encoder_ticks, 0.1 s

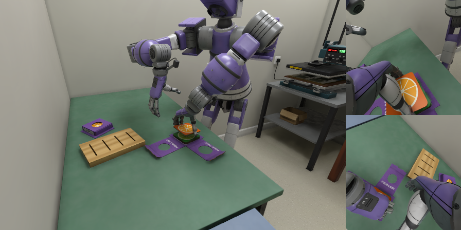R joints 97 40 -76 109 -102 97 -92, 424 -96 168, -54 21 -81, 76 -30 -58, 96, tips 15 -24 117, 21 117 118, 4 117 119, -13 118 115. L joints 127 9 -147 93 0 29 78, 390 -16 52, -10 3 -99, 33 94 0, 92, tips 14 9 124, 21 -97 125, 4 -99 125, -12 -98 121. Torso joints 456. Base. Camera 1069 348 491, -75 -49 -44, -55 84 0
3152,2505,1180,3289,887,3151,1006,96,15,-24,117,21,117,118,4,117,119,-13,118,115,3488,2151,378,3108,2047,2379,2930,92,14,9,124,21,-97,125,4,-99,125,-12,-98,121,456,0,0,2048

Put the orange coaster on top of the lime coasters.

3152,2505,1181,3289,887,3151,1005,96,15,-24,116,21,116,118,4,116,119,-13,118,115,3484,2150,378,3104,2047,2380,2929,77,15,0,126,20,-89,126,4,-99,126,-12,-97,122,456,0,0,2048
